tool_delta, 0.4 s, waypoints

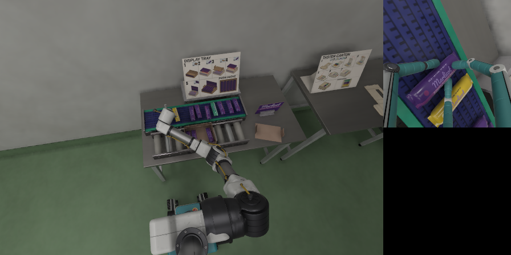R -183 1086 690, -14 81 57, 75 -29 60, 30, tips 0 -22 199, 14 9 197, -20 14 199. Base. Head -10 62. Camera 1111, 0 88 47, 100 0 0

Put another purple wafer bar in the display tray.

R508531429500500499485t500508498i500501501m508488497 B500500500 E500500
